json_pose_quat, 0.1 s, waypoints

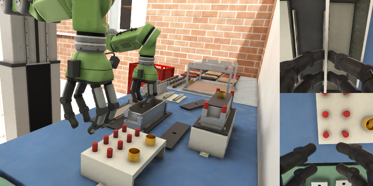R 626 -376 137, 0 -1 -100, 100 2 0, 28, tips 18 -22 146, 18 22 147, -18 22 147, -18 -23 147. L 556 2 70, 1 0 -100, 100 2 1, 0, tips 18 6 146, 18 -7 146, -18 -7 146, -18 6 146. Base. Camera 912 -691 325, -46 85 -27, 87 49 8
{"right": {"position": [0.626, -0.376, 0.137], "rotation": [0.003, 0.701, 0.713, -0.001], "gripper": 0.028, "thumb": [0.018, -0.022, 0.146], "index": [0.018, 0.022, 0.147], "middle": [-0.018, 0.022, 0.147], "ring": [-0.018, -0.023, 0.147]}, "left": {"position": [0.556, 0.002, 0.070], "rotation": [0.003, 0.700, 0.714, 0.001], "gripper": 0.000, "thumb": [0.018, 0.006, 0.146], "index": [0.018, -0.007, 0.146], "middle": [-0.018, -0.007, 0.146], "ring": [-0.018, 0.006, 0.146]}, "base": [0.000, 0.000, 0.000]}

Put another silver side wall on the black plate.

{"right": {"position": [0.626, -0.377, 0.137], "index": [0.018, 0.022, 0.146], "ring": [-0.018, -0.022, 0.147]}, "left": {"position": [0.556, 0.001, 0.058], "rotation": [0.000, 0.701, 0.713, 0.001], "thumb": [0.018, -0.017, 0.131], "index": [0.018, 0.028, 0.121], "middle": [-0.018, 0.027, 0.122], "ring": [-0.018, -0.028, 0.122]}}
